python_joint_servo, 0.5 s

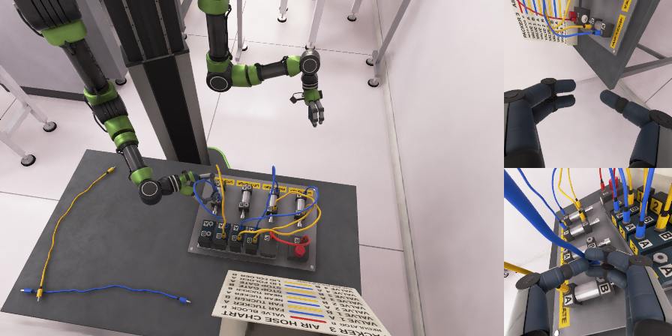R joints -8 -5 83 83 -87 18, 467 41 119, 48 77 -41, 74 -61 -29, 0, tips 0 -8 127, 12 4 133, -12 2 128. L joints 64 -9 120 20 -99 -74, 384 480 215, 87 -17 -47, -44 21 -88, 31, tips 0 24 129, 12 -24 130, -12 -24 130. Torso joints 751. Base. Camera 925 -40 1073, -46 22 -86, 39 92 2
right.servo_j([-0.136, -0.086, 1.457, 1.446, -1.515, 0.316])
right.gripper.move(0.000)
right.move_thumb(0.000, -0.008, 0.127)
right.move_index(0.012, 0.004, 0.133)
right.move_middle(-0.012, 0.002, 0.128)
left.servo_j([1.109, -0.153, 2.087, 0.353, -1.732, -1.285])
left.gripper.move(0.031)
left.move_thumb(0.000, 0.024, 0.129)
left.move_index(0.012, -0.024, 0.130)
left.move_middle(-0.012, -0.024, 0.130)
torso.move(0.751)
base.move(0.000, 0.000, 0.000)

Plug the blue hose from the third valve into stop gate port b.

right.servo_j([-0.167, -0.071, 1.552, 1.379, -1.481, 0.780])
right.move_thumb(0.000, -0.003, 0.125)
right.move_index(0.012, -0.005, 0.127)
left.move_thumb(0.000, 0.024, 0.130)
